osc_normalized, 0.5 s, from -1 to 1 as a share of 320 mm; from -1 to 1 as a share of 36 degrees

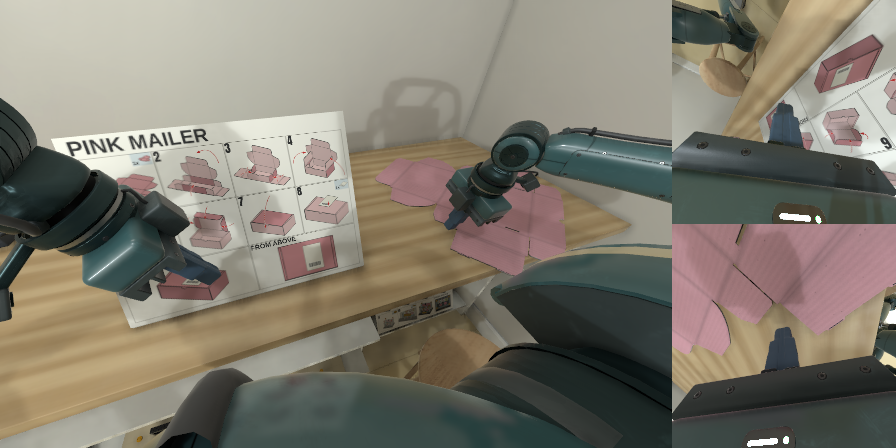R 341 -439 838, 24 -2 -97, -96 12 -24, 0. L 334 43 941, 10 -36 -93, 97 26 0, 0. Base. Head -25 42. Camera 105 -35 1183, 67 -31 -67, -42 -91 0

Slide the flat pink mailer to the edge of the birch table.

[0.075, -0.090, 0.004, -0.118, -0.015, 0.094, 1.00, 0.000, 0.000, 0.000, 0.000, 0.000, 0.000, 0.99, 0.000, 0.000, 0.000, 0.000, 0.000]
